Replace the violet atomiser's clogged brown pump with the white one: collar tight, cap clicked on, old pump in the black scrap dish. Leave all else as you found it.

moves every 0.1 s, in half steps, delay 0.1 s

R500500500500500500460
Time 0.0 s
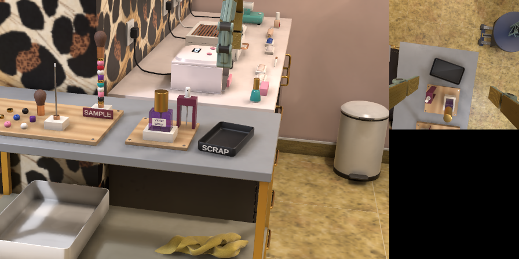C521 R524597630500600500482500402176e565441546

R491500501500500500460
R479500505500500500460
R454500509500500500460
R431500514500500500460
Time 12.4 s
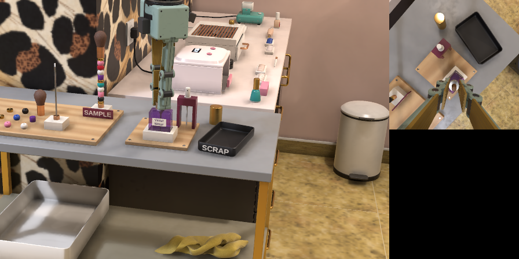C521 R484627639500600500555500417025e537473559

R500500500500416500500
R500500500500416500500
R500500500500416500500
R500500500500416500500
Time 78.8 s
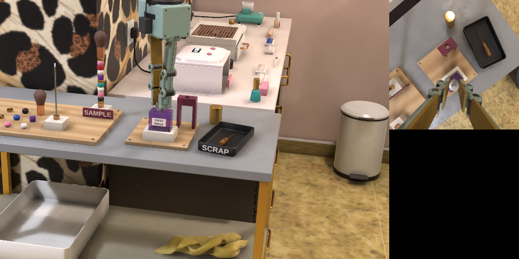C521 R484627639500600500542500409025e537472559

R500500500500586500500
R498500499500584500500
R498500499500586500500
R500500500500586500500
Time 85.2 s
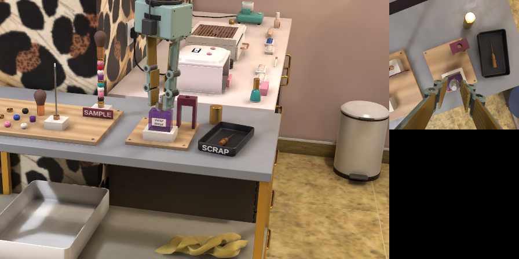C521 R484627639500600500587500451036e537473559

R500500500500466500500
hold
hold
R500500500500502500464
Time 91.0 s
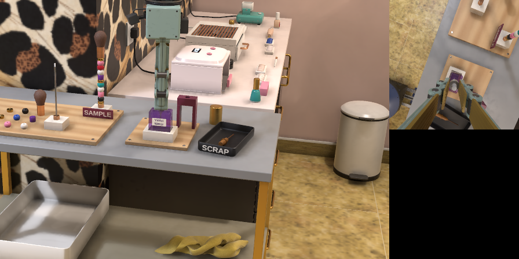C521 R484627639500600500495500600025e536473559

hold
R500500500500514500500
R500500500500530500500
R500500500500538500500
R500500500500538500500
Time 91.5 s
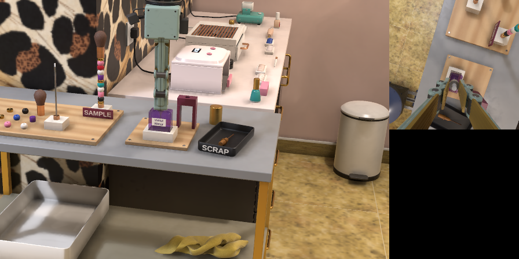C521 R484627639500600500505500600025e536473559

R500500500500540500500
R500500500500538500516
R500500500500524500500
hold
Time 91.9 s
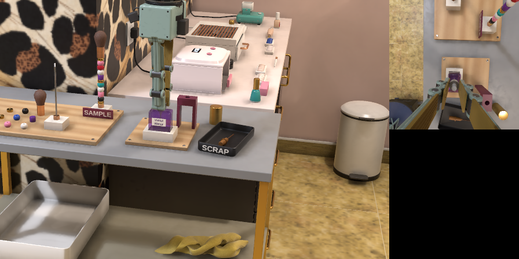C521 R484627639500600500534500594032e536473559

hold
hold
hold
R500486500500500500516
R500470500
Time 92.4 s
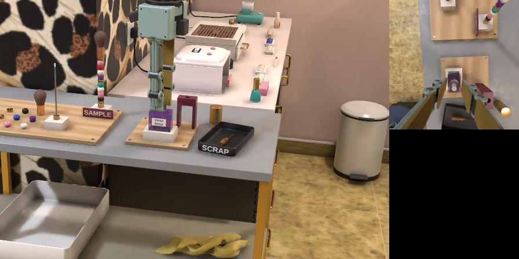C521 R484627639500600500535500594042e536473559

R500450500500502500500
R503444503
R514450514
R529464532498502499500
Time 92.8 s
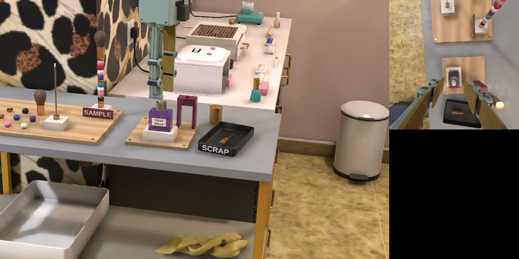C521 R484617639500600500536500593058e538468557

R549482553498504499500
R563494567498504499500
R572504572500504500500
R571510574500504500500
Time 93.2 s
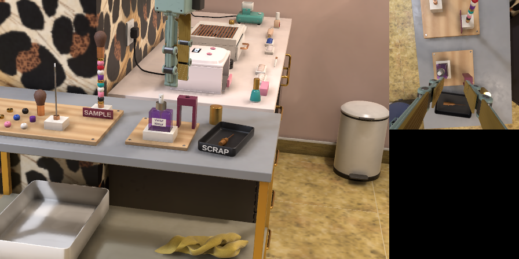C521 R495614650500600499538501593058e544469561

R571520574502504501500
R569526573502504501500
R569534569503504499500
R566544566503504499500
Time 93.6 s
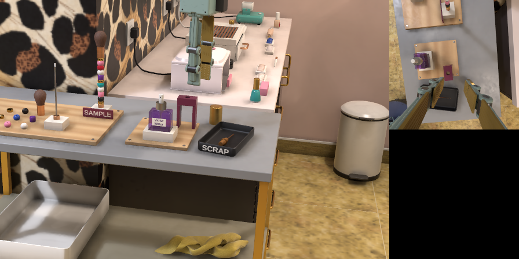C521 R511618667500600498541502591058e554478573

R555556555503504499500
R542560543
R523554525504502499500
R509538512
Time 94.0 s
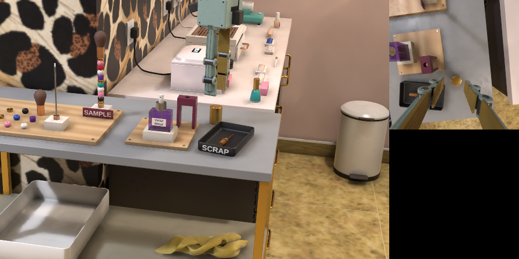C521 R520630676500600498543502590058e559489581

R502518501
hold
hold
hold
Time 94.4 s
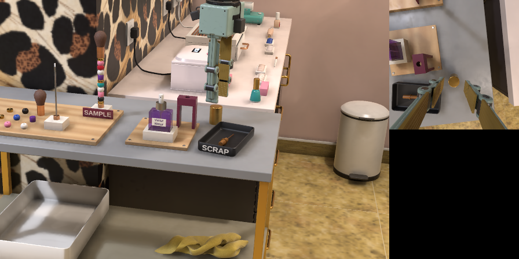C521 R521632676500600500543500590058e559489581

hold
hold
R498512499
R498524499
R498544499
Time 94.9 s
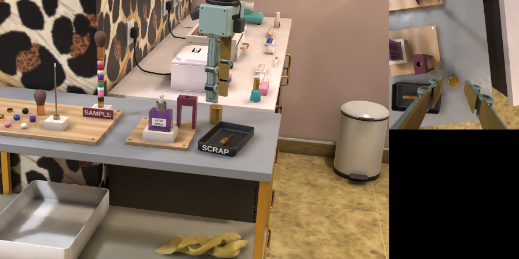C521 R521633676500600500543500590058e558489581

R500552500
R500552500
R500540500
R500524500
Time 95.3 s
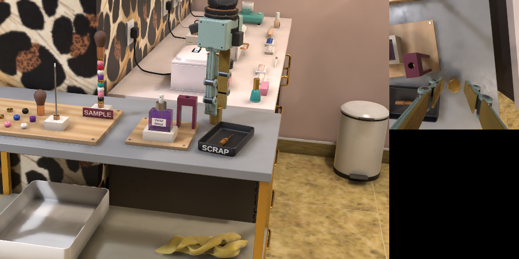C521 R520643676500600499543500590058e557495584

R500514500
hold
hold
R501500498500500500460
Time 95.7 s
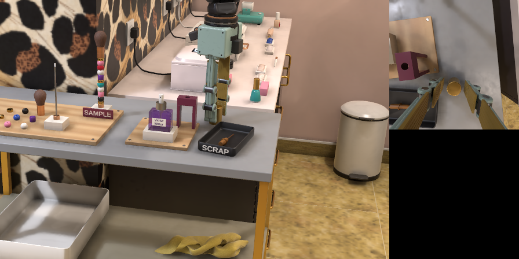C521 R520646676500600500543500590058e557497584

R500502500500500500460
R500502500500500500460
R500500500500500500460
R500500500500500500460
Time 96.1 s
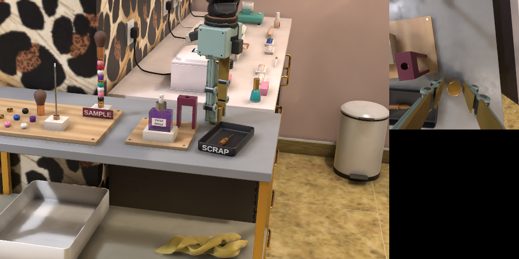C521 R520647676500600500543500590043e557497584

R500500500500500500490
R500500500500500500490
R500498500500500500490
R500500500
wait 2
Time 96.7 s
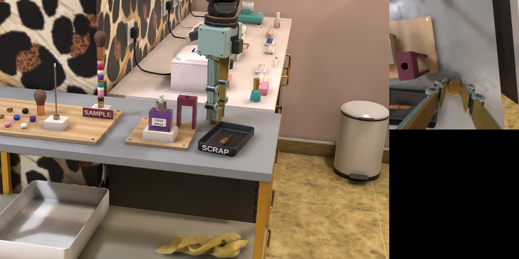C521 R520647676500600500543500590033e557497584

hold
hold
R500484500
R499466497
R493434491
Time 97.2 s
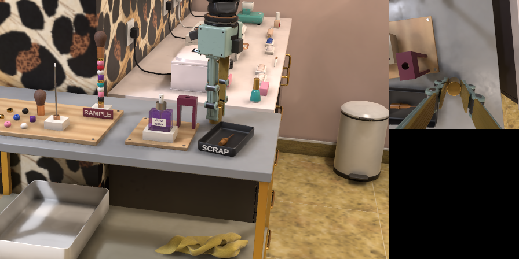C521 R520644676500600500543500590033e557495583

R484414484
R470404470498498499500
R456410457
R445424445496498499500
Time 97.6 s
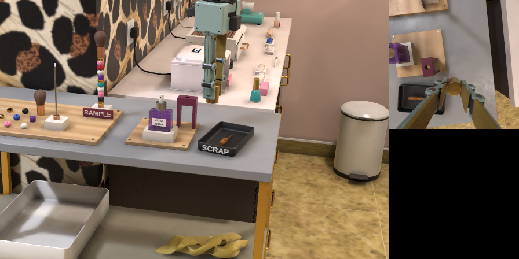C521 R515626670499600501542499591033e556482576

R438432436496496499500
R432446429
R426456427498496499500
R425466425
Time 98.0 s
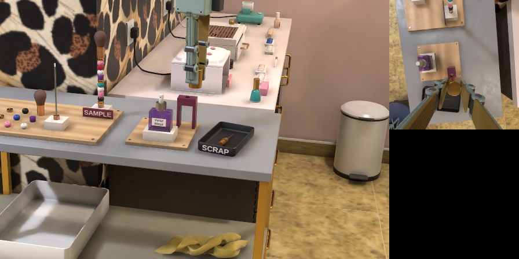C521 R503615658500600501541499591033e551473568

R426474423
R430488428496498501500
R440500436
R458512457497498501500
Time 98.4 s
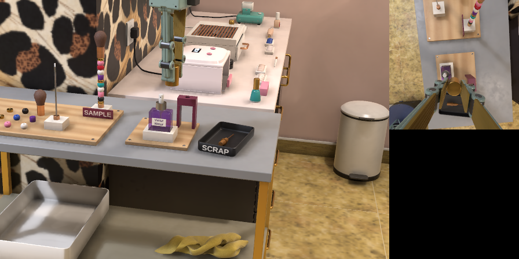C521 R487611642501600501539499592033e541465556

R477516475
R492512493
R498504499
hold
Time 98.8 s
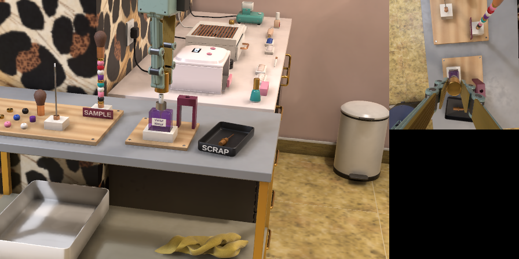C521 R484613639500600500538500592033e539465555

hold
R500512500
R498522499
R497532501
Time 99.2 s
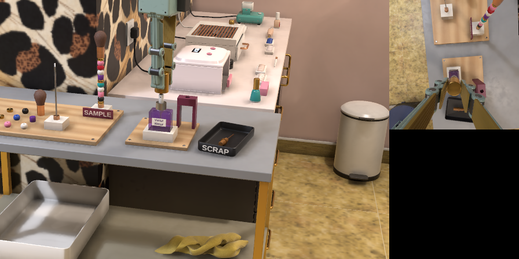C521 R484615639500600500538500592033e539466556

R500532500
R500528500
R500524500
R500520500
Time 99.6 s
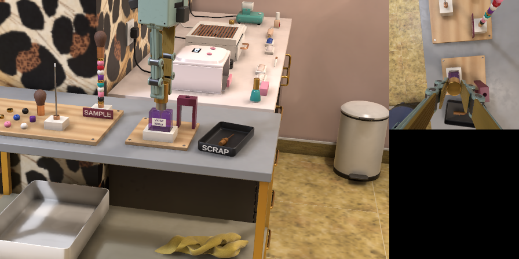C521 R483620639500600500538500592033e538469557

R500520500
R500516500
R500514500
R500512500
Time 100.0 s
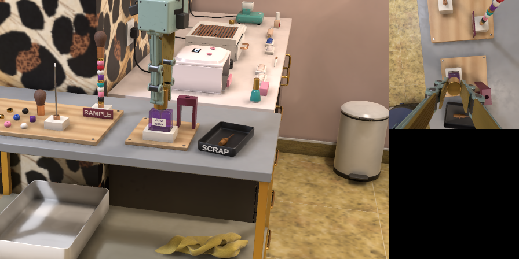C521 R484624639500600500538500592033e537471559

R500512500
R500512500
R500514500
hold
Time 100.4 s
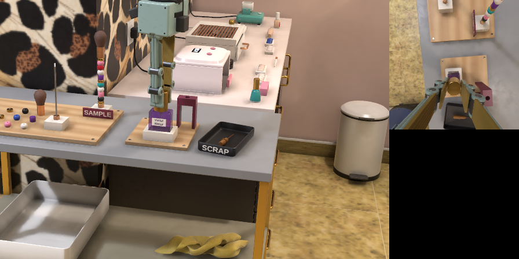C521 R484626639500600500538500592033e537472559

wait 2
R498506499
R498500499500500500531
R500498500
R500498500
